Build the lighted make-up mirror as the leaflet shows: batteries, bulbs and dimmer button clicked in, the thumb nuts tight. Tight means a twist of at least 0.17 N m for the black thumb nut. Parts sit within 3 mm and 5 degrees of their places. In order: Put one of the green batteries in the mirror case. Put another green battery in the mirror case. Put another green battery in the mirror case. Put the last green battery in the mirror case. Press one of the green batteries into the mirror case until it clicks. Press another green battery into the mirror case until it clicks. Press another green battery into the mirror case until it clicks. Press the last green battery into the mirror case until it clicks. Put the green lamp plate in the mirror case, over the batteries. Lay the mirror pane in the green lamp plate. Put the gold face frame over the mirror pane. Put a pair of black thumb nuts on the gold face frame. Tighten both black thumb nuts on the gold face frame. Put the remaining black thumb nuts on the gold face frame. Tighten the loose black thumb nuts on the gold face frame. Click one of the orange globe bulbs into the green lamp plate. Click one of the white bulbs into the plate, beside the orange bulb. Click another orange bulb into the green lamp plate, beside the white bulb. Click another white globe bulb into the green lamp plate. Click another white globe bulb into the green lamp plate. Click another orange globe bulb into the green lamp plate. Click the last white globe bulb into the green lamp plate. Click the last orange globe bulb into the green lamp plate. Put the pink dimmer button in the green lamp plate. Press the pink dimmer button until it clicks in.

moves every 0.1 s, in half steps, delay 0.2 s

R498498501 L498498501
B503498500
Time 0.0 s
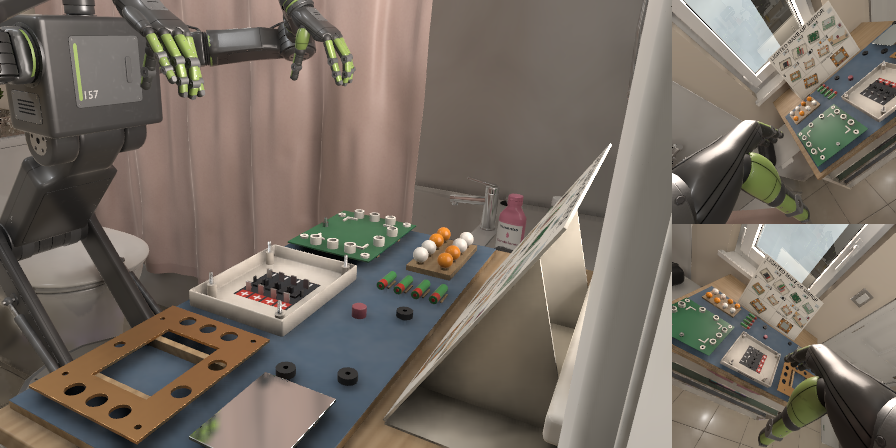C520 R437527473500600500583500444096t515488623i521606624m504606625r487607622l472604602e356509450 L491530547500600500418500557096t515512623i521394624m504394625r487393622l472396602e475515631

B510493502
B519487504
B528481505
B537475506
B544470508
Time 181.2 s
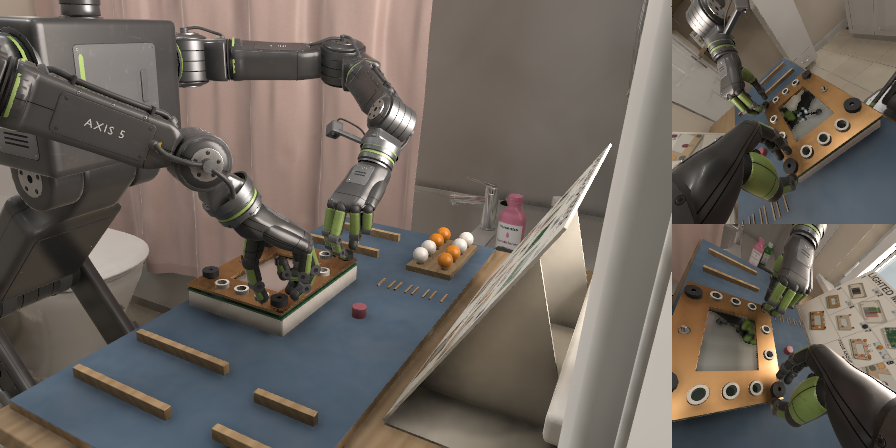C520 R484588422500600500587500549027t515526624i524568625m507568625r490541565l478539559e400510380 L506588463500600500551500586027t515474624i524432625m506432625r490459565l478461558e504522552

R498498499501446498500 L498498501500448500500e495446503
R498498501502452499500 L498498499499454502500
R498500501502456501500 L496498501499458502500e492442483
R499496502500458500500 L496496499500458500500
R499498502498460499500 L498496501500458500500e490448475
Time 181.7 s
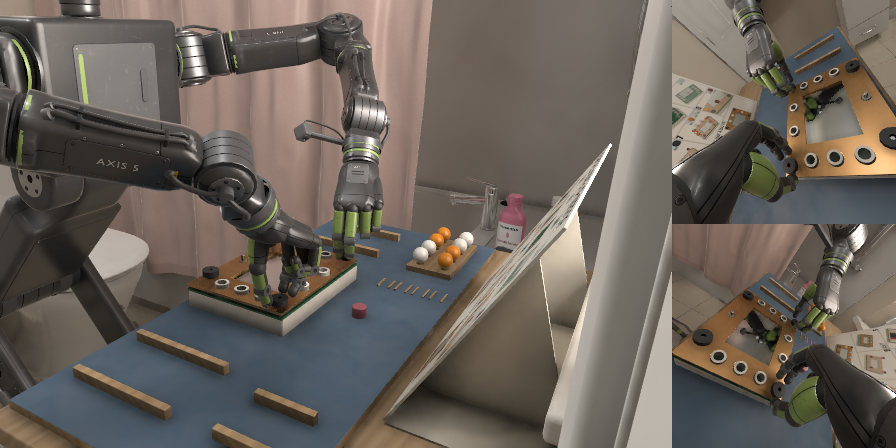C520 R484588422500600501555499584027t515526624i524568625m507568625r490541566l478539559e403521379 L506589463500600500507500600027t515474624i524432625m506432625r490460566l479461559e503511556

R498498499500458500500 L496498501499458502500e496484491
R498498499500452500500 L496500501499452502500e506526510
R499498502500446500500 L499500502500444500500e512556518
R501498502500442500500 L502498501501440498500e512562509
R500498500498432499500 L502496501501430498500
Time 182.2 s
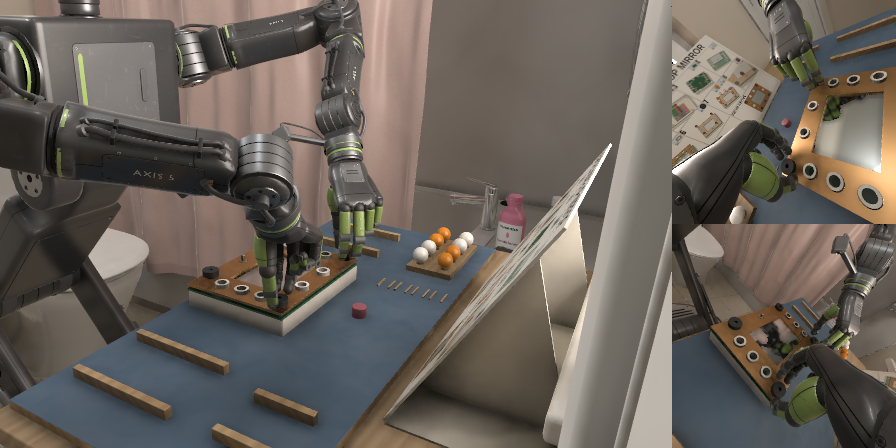C520 R484588422500600501510499599027t515526624i524568625m507568625r490541566l478539559e413526385 L505589463499600500461499592027t515474624i524432625m506432625r490460566l479461559e502506555

R498500499501412498500e572504561 L500498500500412500500
R498498501501396498500 L496496499498396499500
R499500502500392500500 L496498499500390500500
R499502504499398502500 L496502501500398500500e493516405
R498500501498414499500e546496558 L496502499502414501500
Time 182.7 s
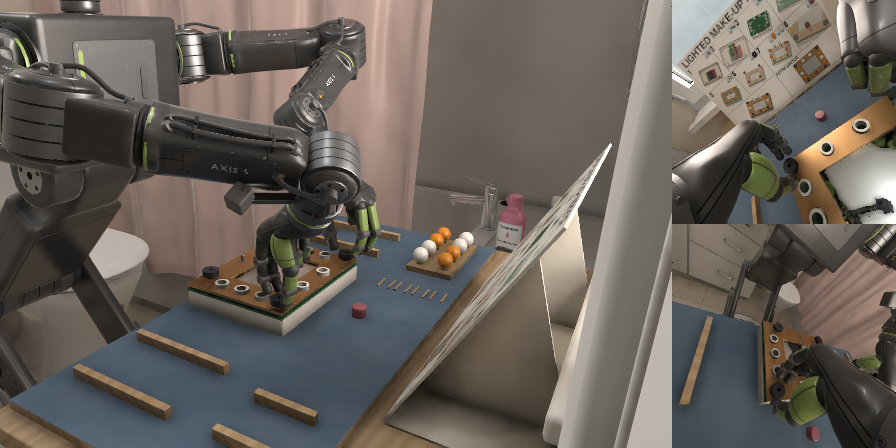C520 R484588422501600501441500581027t515526624i524568625m507568625r490541566l478539559e427527397 L506588463500600499409500542027t515474624i524432625m506432625r490460566l479461559e504513547

R496502501498434499500 L498502499502434501500e488502432
R496504499498454499500 L496504499502454501500
R498504501498472499500 L498504499501472498500
hold
R498500501500498500500
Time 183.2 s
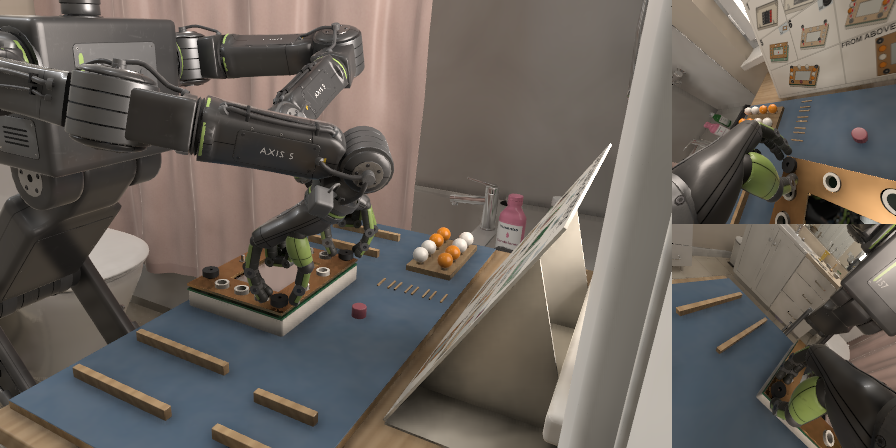C520 R484589422500600500404500529027t515526624i524568625m507568625r490541566l478539559e438527410 L506590462500600499402500479027t515474624i524432625m506432625r490460566l479461559e501516528

Rm500500501
hold
R498498499t500504500i500495500m500496501 Lt500495500i500505500m500505500
Rm500496500
R498500501500504500500t500504500m500496500 L498498501500502500500t500498500i500502500m500502500
R498498501500508500500t500501500i500499500m500499500 L498498501500506500500t500496499i499502499m500501499
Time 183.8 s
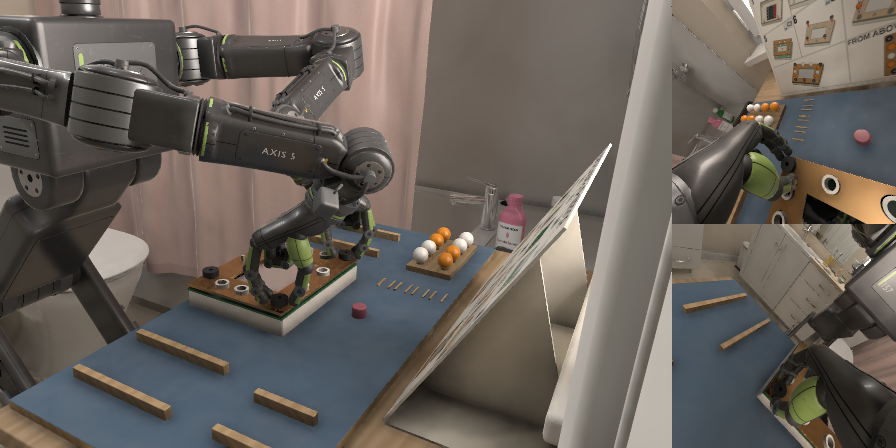C520 R484590422500600500404500527021t515528624i524564625m506565625r490541566l478539559e438527411 L506590463500600499403500477021t515471624i524435625m506435625r490460566l479461559e501517527

R498498501500516500500t500507498i499497499m500497499r500500498l500500499 L498498501500516500500t501489497i499505499m500504498r500500497l500500498
R498498499498528499500t501513496i499494498m499494497r500500497l501500497 L498498501500528500500t501484495i499508498m500507497
R498498499498550499500t501513496 L499496502500550500500r500500497l501500497e507486541
R496496501500578500500t502513496i499493498m500493497r500500497l501501497e470502457 L499496502500580500500t500490497i499506498m500505499r500500497
R496496499501598498500r500500497 L500496500500598500500i499507498r500500497l501499498
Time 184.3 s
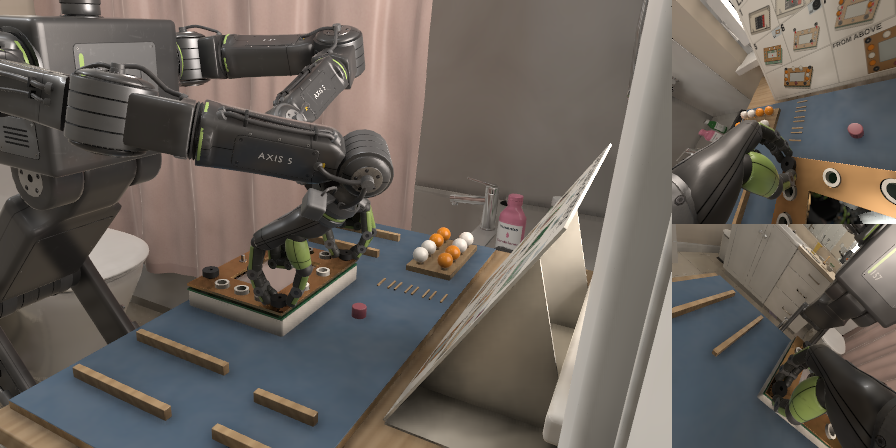C520 R485590422500600500413500549017t514531623i524563625m506563625r490541564l479540557e436528408 L506590463500600500400500500017t516468624i524436625m507437624r490460563l479461557e502515532

R496496499500606500500t503515496i499492498m500493498l500500498 L498498499500606500500t500489497r500500497l500500498e504486590
R496496499500606500500r499500497l500500498e422500422 L498498501498606499500t501487496r500500497l500500498
R496496499500602500500l500500498 L498498501500602500500t500488497i499506499l500500498
R496496499501592498500r500501497l500501498e425490442 L496498499500592500500t501486496i499507498m499505498r500499498l500499498e492466529
R496496501501570498500t503513497i499493498m500494498r500501497l500501498 L496496499498570499500i498508497m499506497l500499498
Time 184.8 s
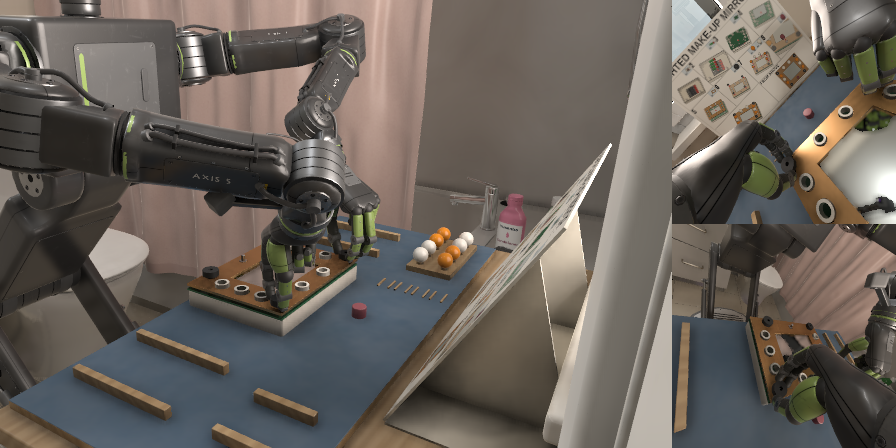C520 R484590422499600500488500599017t514531624i524563625m506562625r490541559l479540554e419528389 L506590463500600501441499581017t516468624i524436625m507437625r491460559l479460554e503510553

R496496501501552498500t503512497i499494498m500495498 L496496499498552499500t501487496i499507498m500505498r499499498
R496496501500544500500t503510497r500501498l500501498 L498498499500544500500t500491498i499505499m500503499l500499498
R496496501500542500500t503508498i499496499m500496499 L498496499500542500500r499499499
R496496501498542499500t503507498m500497499r500502499e473480486 L498496499498544499500r500498499e507540512
R498496501498548499500 L498498499498550499500t500492498m500502499
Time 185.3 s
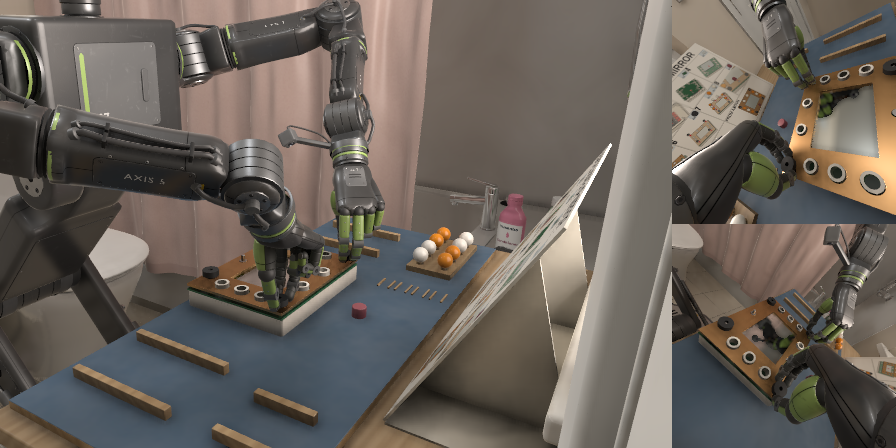C520 R484590422500600501536500593017t514530624i524562625m506562625r490542556l478542551e408526382 L506590463500600501485499599017t515469624i524436625m506437625r490459557l478459551e501504553

R497498503498552499500t503506498 L499498502500554500500i500503499
R497498503498554499500l500500501e485450496 L498498501500556500500t500493498
R496498501498554499500t503508498 L498496501500554500500
R496496501498550499500t503511497i499495498m499495498 L498496501500550500500t499494498m500501500r500500501l500500501
R497496503500546500500t503514496i499493498m499494497 L496496499500548500500e504522470
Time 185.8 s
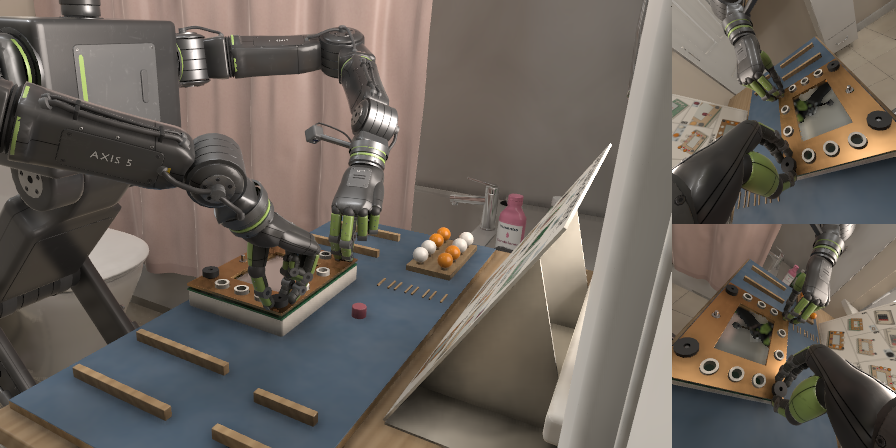C520 R484590422500600500575500567018t515529624i524563625m507563625r490543556l478542551e401518379 L506590463500600500532500595018t515469624i524436625m506437625r490457556l478458551e503517556

R497498503500544500500m499493497e513450514 L498496499499546498500t500493498
R495498503498544499500t503515496i499492498e505480505 L498498499499546498500t500491498i499505499m500503499
R495498505498550499500t503516495i499491497m500493497e497518495 L498498501500552500500t500489497r500499499
R497498503498560499500e493546488 L498496499502560501500t500488496i499506498m500504498
R498496501498566499500t504514496i499492497 L496496499501564498500t500489497l500500499
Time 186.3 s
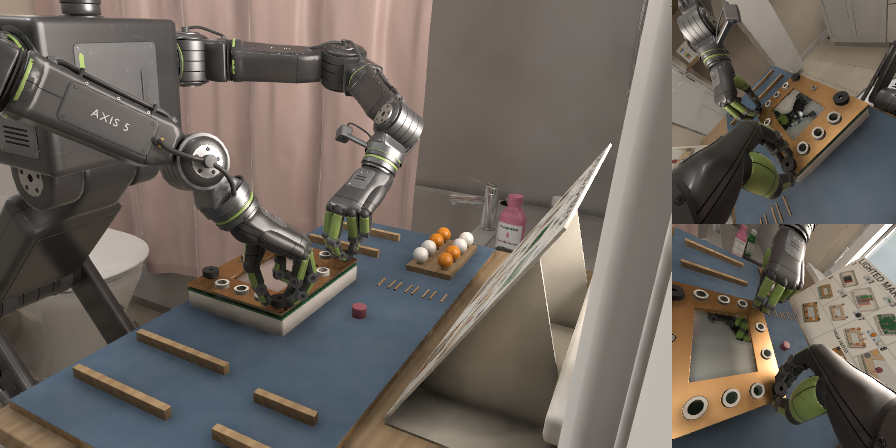C520 R484590422500600500596500529017t515531624i524563625m505562625r490543556l478542551e402506381 L506590463500600499570501572017t515469624i524436625m506437625r490458557l478458552e504524549

R498496501498576499500 L496496499501574498500i499507498
R499496504498590499500t503512497m500493498 L498496499501590498500t500486496i499507498m500505498e484508400
R499496504498602499500t503513496 L498498499501602498500t500485495i499508498
R497496503498608499500t503515496i498491498e580514547 L498496499501608498500t500486496e466500391
R497496503498602501500 L498496499502602499500i499507498m500504499
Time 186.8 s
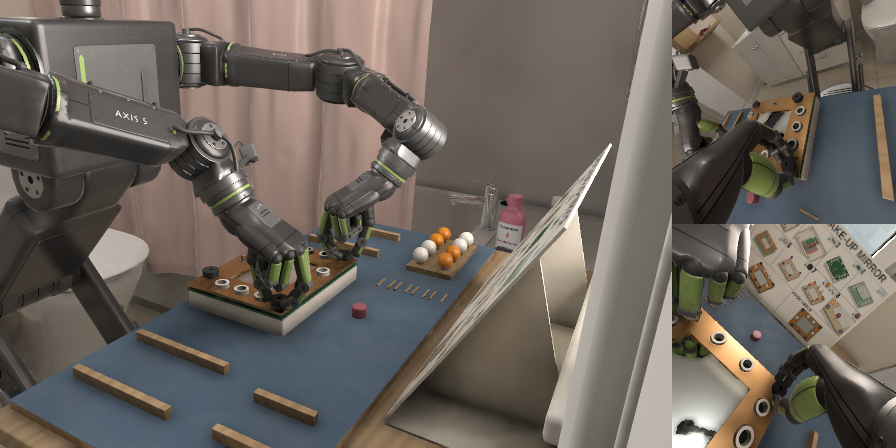C520 R484590422500600501591500459017t515531624i524563625m506562625r490543556l478542551e406515381 L506590462500600499600500508017t516469624i524436625m506438624r490457556l478458551e502527531

R497496503498586501500t502513496 L496498499502586499500t499488497
R497496503498566501500t502510497i499493498m500495498l500500499e549514540 L496498501501566498500t499489497i499506498m500504499e478490450
R498496501498546501500t501507498i499495498m500497498 L498496501501546498500t499491497m500502499
R498496501498528501500t501505499i499496499m500498499l501500500 L498496501501530498500t499493498i499504499
R498496501500512500500t501504499r500499501l501499501 Lt498494498m501501499l501500501
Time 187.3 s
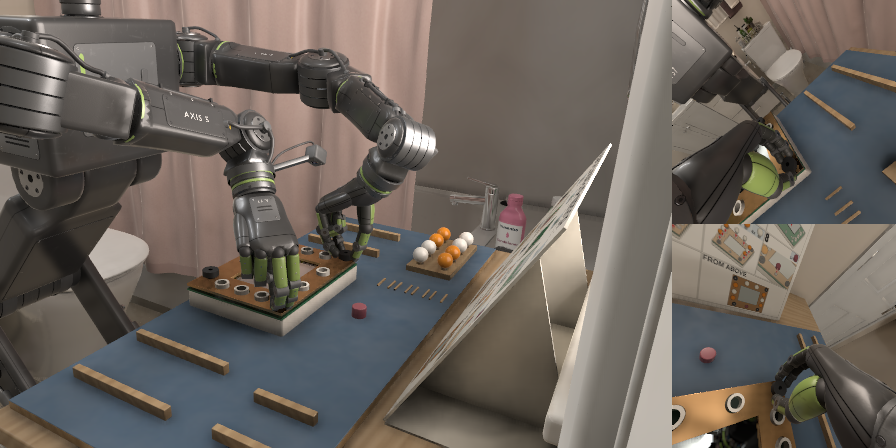C520 R484590422500600500532500405017t516530624i524563626m506562625r490543556l478542551e424520394 L506590462499600499574501433017t516469624i524436625m506438625r490457556l478458551e494526509

Rt501506499i499495499m500497499r500499502l501499502 Lt499493498r499501501
Lt499491498i499506499m500502499
Rt501506499 Lt499489497m500504499
R498496501498494499500t500503499i500497499m500498499 L498496501501494498500t499494498i499504499m500502499r500500499
R498494501498480499500t500500499i500499500m500499500r500500499l500500499 L498494501501478498500t500500499i500500499m501500500
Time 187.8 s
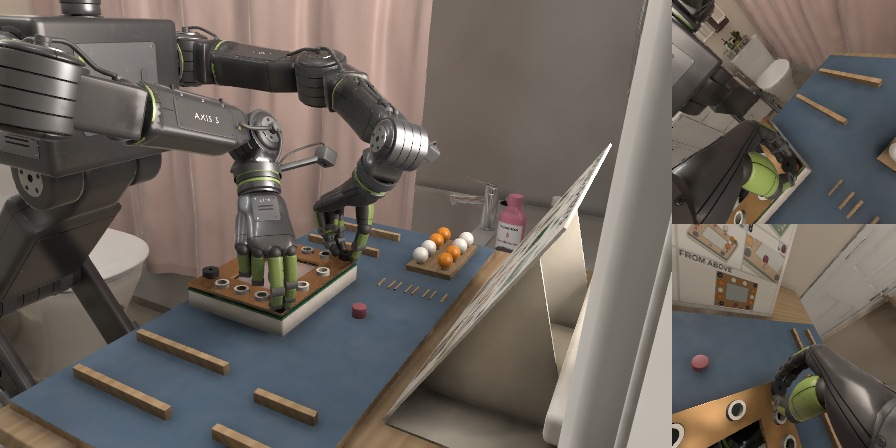C520 R484590422500600501527500404018t516530624i524563626m506563625r490543558l478541552e425520394 L506590462499600500571500429017t515469624i524436626m506437625r489458557l478458552e494526509

R498490501500454500500t500498500i500502500m500502500 L498492501500454500500t500502500i500498500m500498500
R499488502502422501500t500496500i500504500m500504500e446476456 L499488502498422499500t500504500i500496500m500496500
R499490502500400500500t500496501i500504500m500505500e431476450 L499490504498400499500
R498494501500392500500t500497500i500504500r500500501l500500501e421484449 L500494506500392500500t500503500r500500502l500501501
R498498499500394500500i500502500r500499504l501498502 L501498504499394502500m500499500r500501504l500500503e529500597
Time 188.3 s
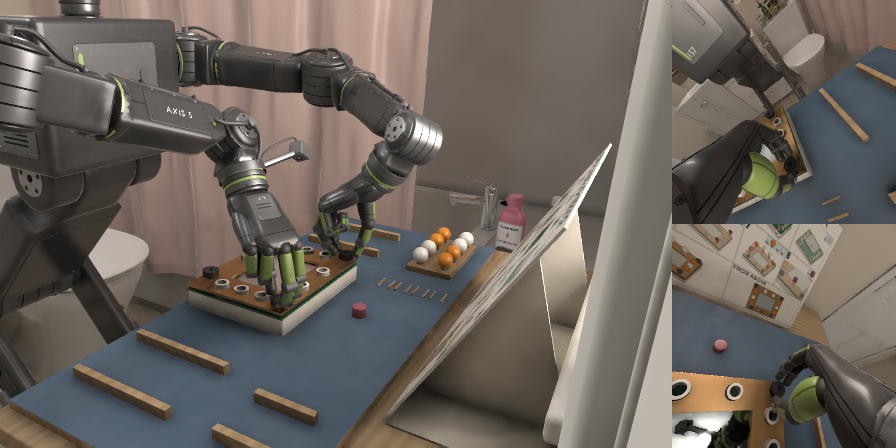C520 R484588422500600500573500432025t516527624i524567626m506566625r490542557l478541552e415516386 L506589462500600500597500476025t515473624i524433626m507433625r490458556l478458552e499527519

R498498499501400498500i500500499l501499505e434486467 L499498504498400501500t500501500r500501503l500501504
R498498501502410499500r500497504l500500504e461474485 L499498504498408499500r500502506l500501502
R500496500502426501500r500498504l500500503 L499496504498424499500m500499500r500501505l501502504
R500500500502440501500l500500502 L499500504498438499500r500501505
R500498500502446501500 L499498502498446499500r500500502l501501504
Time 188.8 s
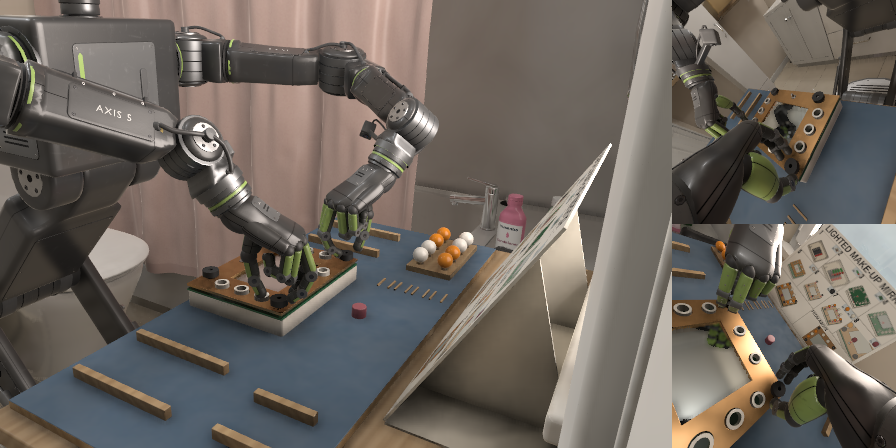C520 R483588422499600500599501511028t515525624i524569625m506568626r491540562l478540556e401511380 L506588463500600500581500559027t515474624i524432626m507432625r490460563l478460556e504525543

R501498498501446498500r500500502l500500502 L498498501500448500500r500500501
R501498498501446498500e496540493 L498498501500446500500r500500501e498478537
R498500499500444500500 L498498501498444499500
R496498501500442500500r500501501l501499501 L498498501498444499500
R498496501501442498500 L498498501499444502500e495450511
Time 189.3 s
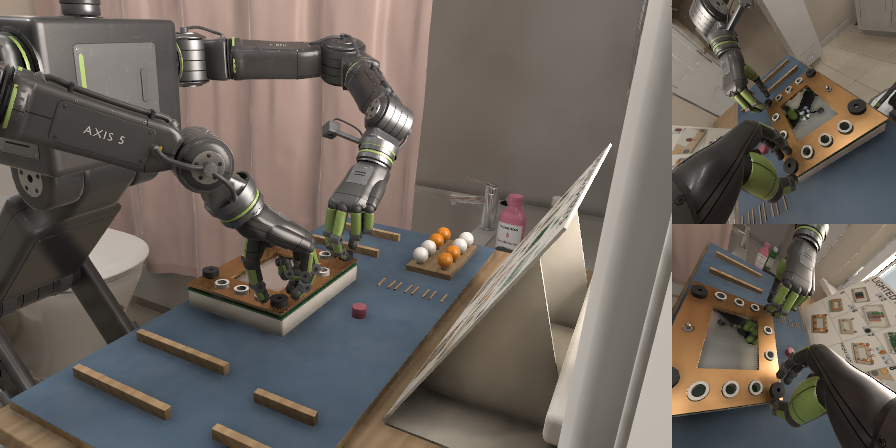C520 R484588422500600500582500558028t515525624i524569625m506568626r491539565l478540559e400516379 L506589463500600500542500591027t515474624i524432626m507432625r490460566l479461560e504520555

R498498501501448498500 L498498501499450502500
R499498502500454500500 L498496499500456500500e493440488
R499498502500458500500 L496498499500458500500
R499498502501460498500 L496498501500458500500
R498500499500458500500 L495498503499458502500e492466483
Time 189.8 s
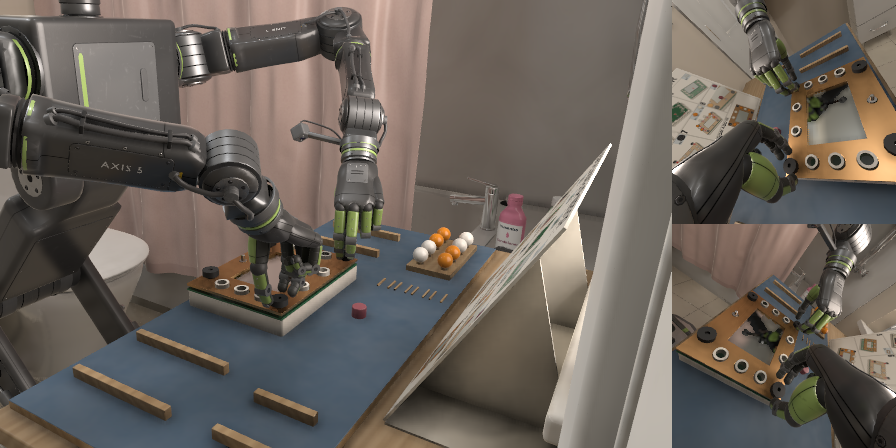C520 R484588422500600500550500586028t515525624i524569625m506568626r491540566l479539560e403523380 L506589463500600500501500600027t515474624i524432626m507432625r490460566l479461560e502508556

R498498499500454500500 L496498501499454502500e503514505
R499498502500446500500 L498500501500446500500e511550520
R499498502500442500500 L501498502500440500500e512562516
R499498502500438500500 L502496501500434500500
R500498500498420499500e568502556 L500498500500418500500
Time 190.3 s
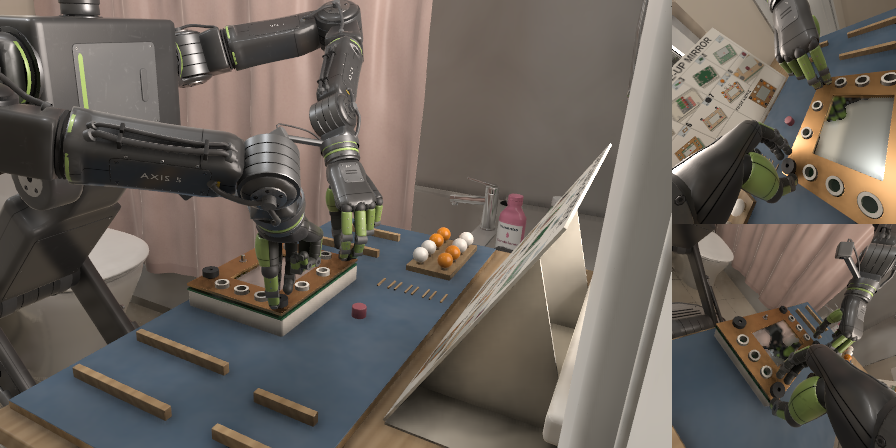C520 R484588422500600501508499600028t515525624i524569625m506568626r491540566l479539560e412527384 L505589463500600500459500591027t515474624i524432626m507432625r490460566l479461560e502505554

R498498499498402499500 L497498497500402500500
R498500501500392500500 L499498498501392498500
R498502501500394500500e569494579 L496500499501394498500
R499500502500410500500 L496500501500408500500e490516414
R498500501498428499500 L496502501502426501500e489504433
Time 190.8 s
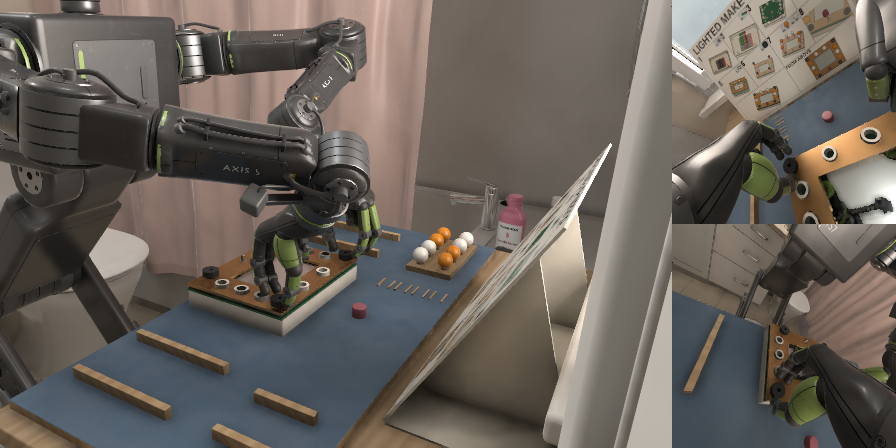C520 R484589422500600501425500566028t515525624i524569625m506568626r491540566l479539560e433528404 L506589463500600499402500520027t515474624i524432626m507432625r490460566l479461560e503515538

R498504501498448499500 L498502499502448501500
R498506499500466500500 L496506499502466501500
R498504499500484500500 L498504499500484500500e495502480
R498500501
hold
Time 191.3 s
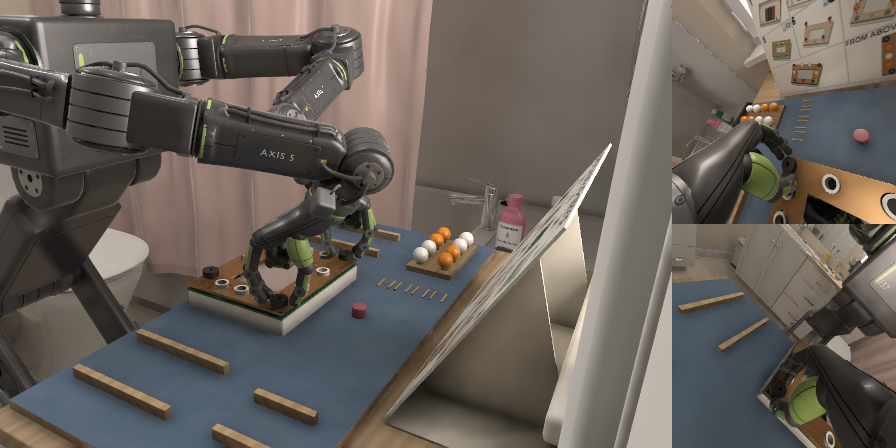C520 R484590422500600501404500528028t515525624i524569625m506568625r491540566l479539560e438527411 L505590463500600500403500476027t515474624i524432626m507432625r490460566l479461560e501516527

Rm500501500
Rt500504500i500496500m500496500 L498498501t500496500i499505500m499505500
hold
R498498501500502500500t499504500i500496500m500496500 L499498502500502500500m500505500
R498498501500506500500t500501500i499500500m500499500 L498498501500506500500t500499500m500500499
R498498501498512499500t500506499i499498500m500497499r499500499l500501499 L498498501500512500500t501494499i500504499m500502499r500500498l500499499
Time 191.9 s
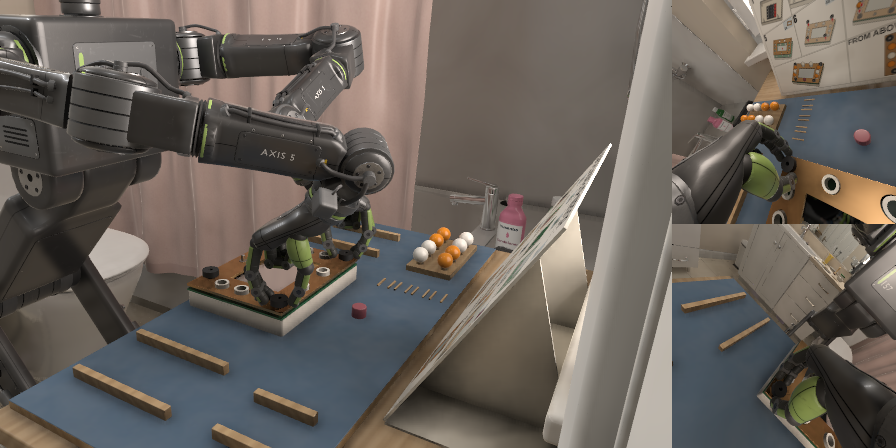C520 R484590422500600500404500528022t516528624i524566625m506565625r491540566l479539560e438527411 L506590463500600499403500476022t515472624i524435626m506435625r490460566l479461560e501516527

R498498501498524499500t501508498i499497499m500496498r500500497l500500497 L498498501500524500500t501488497i499507498m500505498r500500497l501500497
R498498499500542500500t500506498r500500497 L498498501500542500500t501485495i499508497m500507497l501500497
R496498499500570500500t501507498i500496499m500496499r500500497l501500497 L498498499500570500500t501485495i499510497m500508497r500500497l501500497e508484554
R496496499500594500500t501508498i500495499m500495499r500500497l501501497 L498498499500594500500t500488496m500506498r500500497l501500497
R496496499500604500500t502510498r500500497e439502427 L498496499500606500500t500491497i499507498m500504499e506486591
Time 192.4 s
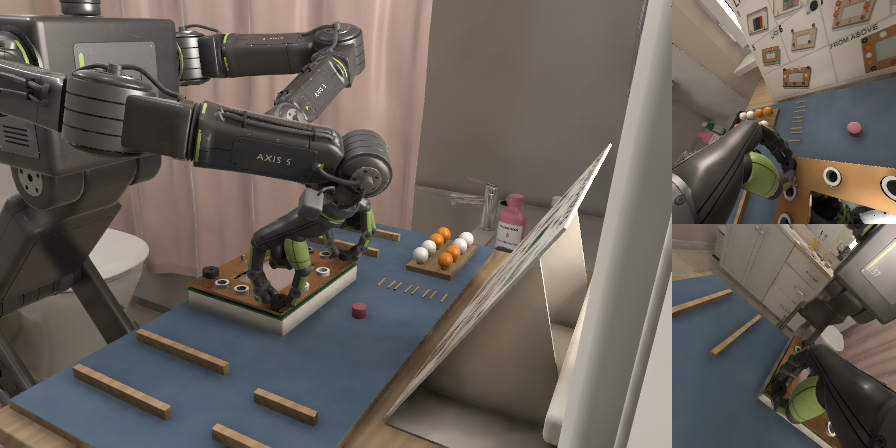C520 R485590422500600500411500546018t515531624i523564625m506563625r490540563l479539557e436528409 L506590463500600500400500496017t516469624i524436625m506437624r490460564l479461557e502515531

R496496499500606500500t502512497i499495499m499494498r500500497l500500498 L498496499498606499500r500500497l500500498
R496496499500600500500t503514496i499494498r500500497l500500498 L496498501498600499500t501489497i499507498l500500498e496486567
R496496499501592498500t503515496i499493498m499493497l500500498e424494438 L496498501500592500500t501486496i499508498m499505498r500499497
R496496501501576498500r500501498l500501498 L496496499500576500500t502485496i499509498m499506498l500499498e492462512
R496496501501556498500t503514496 L496496499498556499500i498510497m500507498r500499498
